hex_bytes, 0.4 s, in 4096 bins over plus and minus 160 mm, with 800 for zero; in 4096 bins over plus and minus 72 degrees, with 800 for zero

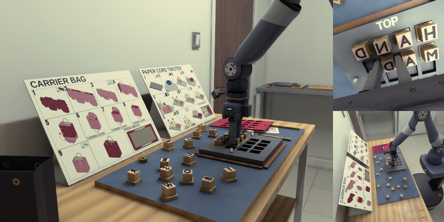R 217 280 901, 0 100 0, 55 0 83, 28. Base. Camera 337, 0 20 98, 100 1 0

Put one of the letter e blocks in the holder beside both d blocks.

80880B754800800800AA6800800800
